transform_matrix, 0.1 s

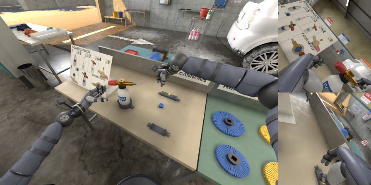R 646 -89 951, 0 -1 -100, 96 29 0, 25, tips 15 27 124, 23 67 125, 6 67 125, -10 40 66, -21 39 59. L 532 239 946, 40 -92 -1, -92 -40 0, 88, tips 15 5 124, 21 -98 126, 4 -99 125, -12 -99 122, -27 -99 105. Base. Head 5 45. Camera 131 7 1363, 71 6 -70, 8 -100 0
right matrix: -0.287 0.958 -0.003 0.646 0.958 0.286 -0.006 -0.089 -0.005 -0.004 -1.000 0.951; gripper: 0.025; thumb: 0.015 0.027 0.124; index: 0.023 0.067 0.125; middle: 0.006 0.067 0.125; ring: -0.010 0.040 0.066; little: -0.021 0.039 0.059
left matrix: 0.006 -0.917 0.400 0.532 -0.006 -0.400 -0.917 0.239 1.000 0.003 -0.008 0.946; gripper: 0.088; thumb: 0.015 0.005 0.124; index: 0.021 -0.098 0.126; middle: 0.004 -0.099 0.125; ring: -0.012 -0.099 0.122; little: -0.027 -0.099 0.105
base: 0.000 0.000 0.000
head: 0.081 0.778

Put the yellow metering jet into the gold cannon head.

right matrix: -0.385 0.923 -0.003 0.657 0.923 0.385 0.002 -0.127 0.003 -0.002 -1.000 0.919; gripper: 0.026
left matrix: 0.005 -0.917 0.399 0.532 -0.006 -0.399 -0.917 0.238 1.000 0.002 -0.007 0.946; gripper: 0.089; ring: -0.013 -0.098 0.122
head: 0.082 0.778
